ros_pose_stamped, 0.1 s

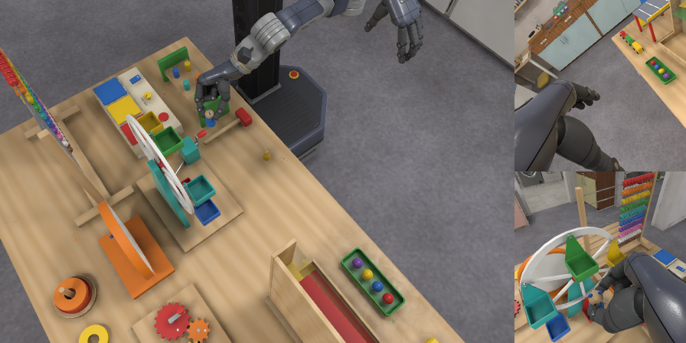R 361 -500 1003, 38 -48 -79, -79 -61 -1, 7, tips 15 32 124, 16 62 125, 7 45 62, -10 43 56, -22 42 51. L 512 -95 1112, 1 -4 -100, -100 1 -1, 96, tips 15 12 123, 21 -106 124, 4 -106 125, -13 -107 122, -28 -104 102. Camera 909 -756 1840, -37 27 -89, 60 80 -1
right_pose: {position: {x: 0.3606, y: -0.4996, z: 1.0033}, orientation: {x: 0.848, y: -0.420, z: 0.292, w: 0.139}}
right_gripper: {position: 0.0069}
right_thumb: {thumb_x: 0.0151, thumb_y: 0.0316, thumb_z: 0.1241}
right_index: {index_x: 0.0159, index_y: 0.0619, index_z: 0.1254}
right_middle: {middle_x: 0.0066, middle_y: 0.0451, middle_z: 0.0622}
right_ring: {ring_x: -0.0104, ring_y: 0.0432, ring_z: 0.0555}
right_little: {little_x: -0.0220, little_y: 0.0415, little_z: 0.0509}
left_pose: {position: {x: 0.5120, y: -0.0951, z: 1.1119}, orientation: {x: 0.704, y: -0.710, z: 0.016, w: 0.012}}
left_gripper: {position: 0.0960}
left_thumb: {thumb_x: 0.0151, thumb_y: 0.0120, thumb_z: 0.1231}
left_index: {index_x: 0.0211, index_y: -0.1057, index_z: 0.1242}
left_middle: {middle_x: 0.0040, middle_y: -0.1062, middle_z: 0.1253}
left_ring: {ring_x: -0.0125, ring_y: -0.1069, ring_z: 0.1216}
left_little: {little_x: -0.0281, little_y: -0.1044, little_z: 0.1022}

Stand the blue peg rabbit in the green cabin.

right_pose: {position: {x: 0.3378, y: -0.5379, z: 1.0196}, orientation: {x: 0.815, y: -0.480, z: 0.279, w: 0.164}}
right_gripper: {position: 0.0000}
right_thumb: {thumb_x: 0.0162, thumb_y: 0.0437, thumb_z: 0.1210}
right_index: {index_x: 0.0175, index_y: 0.0505, index_z: 0.1216}
right_middle: {middle_x: 0.0066, middle_y: 0.0451, middle_z: 0.0621}
right_ring: {ring_x: -0.0106, ring_y: 0.0436, ring_z: 0.0553}
right_little: {little_x: -0.0215, little_y: 0.0415, little_z: 0.0509}
left_pose: {position: {x: 0.5118, y: -0.0953, z: 1.1121}, orientation: {x: 0.704, y: -0.710, z: 0.016, w: 0.012}}
